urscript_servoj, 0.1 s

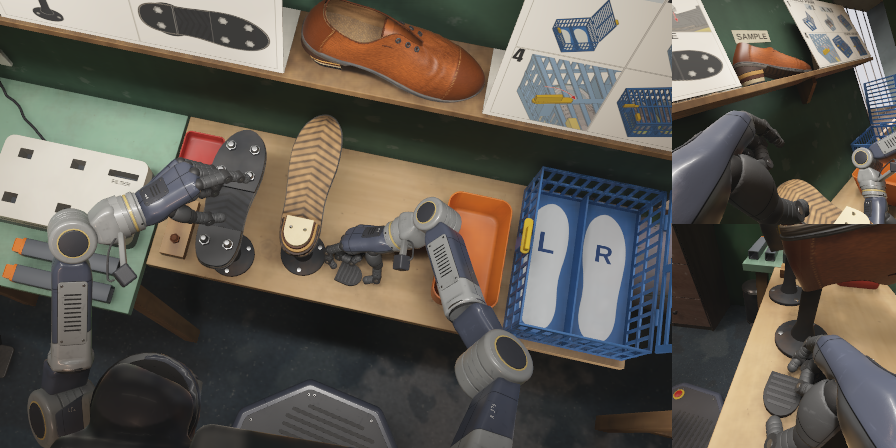R joints -7 55 -70 24 107 -75 -64, 433 78 7, -53 3 -85, 3 100 1, 37, tips 15 12 112, 15 83 113, 6 43 75, -10 40 67, -21 39 60. L joints 106 43 -67 115 112 -67 -31, 402 271 357, 41 -62 -67, -69 28 -67, 45, tips 15 -5 124, 15 -88 125, 6 -43 74, -9 -40 66, -21 -39 60. Torso joints 647. Base. Camera 140 -8 1407, 26 10 -96, 38 -93 0
servoj([-0.1149, 0.9547, -1.2154, 0.4169, 1.8734, -1.3104, -1.1163]) # right
rq_move(158) # right
set_thumb([0.015, 0.012, 0.112]) # right
set_index([0.015, 0.083, 0.113]) # right
set_middle([0.006, 0.043, 0.075]) # right
set_ring([-0.010, 0.040, 0.067]) # right
set_little([-0.021, 0.039, 0.060]) # right
servoj([1.8516, 0.7434, -1.1710, 2.0045, 1.9507, -1.1740, -0.5388]) # left
rq_move(134) # left
set_thumb([0.015, -0.005, 0.124]) # left
set_index([0.015, -0.088, 0.125]) # left
set_middle([0.006, -0.043, 0.074]) # left
set_ring([-0.009, -0.040, 0.066]) # left
set_little([-0.021, -0.039, 0.060]) # left
set_torso([0.647])
set_base([0.000, 0.000, 0.0000])

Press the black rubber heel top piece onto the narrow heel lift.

servoj([-0.1202, 0.9496, -1.2117, 0.4070, 1.8726, -1.3058, -1.1260]) # right
set_thumb([0.015, 0.011, 0.112]) # right
set_index([0.015, -0.087, 0.125]) # left
set_ring([-0.010, -0.040, 0.066]) # left
set_base([0.000, 0.000, -0.0004])
